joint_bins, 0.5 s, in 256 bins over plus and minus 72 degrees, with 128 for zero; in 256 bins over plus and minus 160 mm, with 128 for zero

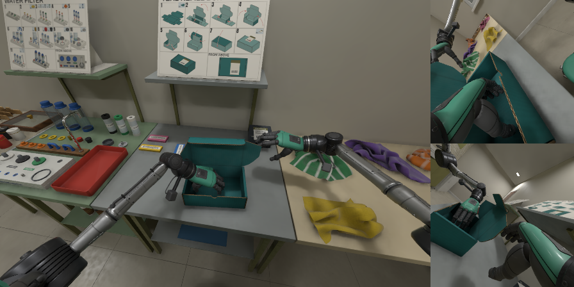R joints 51 40 -50 59 137 -66 -100, 571 -159 136, 23 60 -77, 6 78 63, 76, tips 15 1 125, 21 92 125, 4 92 125, -13 92 122, -27 94 107. L joints 25 26 -34 94 61 -70 -63, 460 62 18, 22 -2 -98, -1 100 -2, 76, tips 15 -1 124, 21 -91 126, 4 -92 125, -13 -93 122, -27 -93 108. Torso joints 352. Base. Head 4 38. Camera 98 6 560, 77 6 -63, 7 -100 0

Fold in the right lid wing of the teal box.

121 135 130 141 129 133 130 201 128 128 128 128 128 128 128 128 128 128 128 128 128 128 128 128 128 128 128 128 128 128 197 128 128 128 128 128 128 128 128 128 128 128 128 128 128 128 128 128 128 128 128 128
